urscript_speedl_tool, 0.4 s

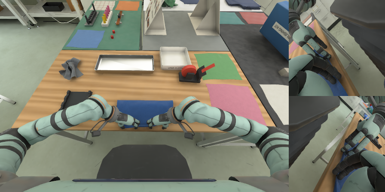R 61 514 135, -2 100 -7, -99 -2 10, 45, tips 13 11 104, 18 68 105, 4 68 105. L -70 514 136, 3 100 -8, -100 3 -4, 44, tips 13 -11 105, 18 -67 105, 3 -68 105. Base. Head 0 52. Camera 1348, 0 86 51, 100 0 0

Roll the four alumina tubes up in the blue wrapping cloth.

speedl(in_tool([0.001, -0.001, -0.011, 0.00, 0.00, 0.00]), a=5) # right
rq_move(115) # right
set_thumb([0.000, 0.000, 0.000]) # right
set_index([0.000, 0.000, 0.000]) # right
set_middle([0.000, 0.000, 0.000]) # right
speedl(in_tool([-0.001, 0.000, -0.010, 0.00, 0.00, 0.00]), a=5) # left
rq_move(115) # left
set_thumb([0.000, 0.000, 0.000]) # left
set_index([0.000, 0.000, 0.000]) # left
set_middle([0.000, 0.000, 0.000]) # left
set_base([0.000, 0.000, 0.000])
set_head([0.00, 0.00])
